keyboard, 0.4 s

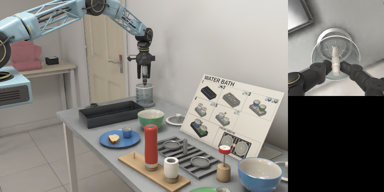R -5 414 1714, -1 100 4, -5 -4 100, 10, tips 0 -18 176, 30 100 173, 0 15 178, -30 100 173. Camera 571, -1 29 96, 100 2 0

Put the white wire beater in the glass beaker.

> f19 x10
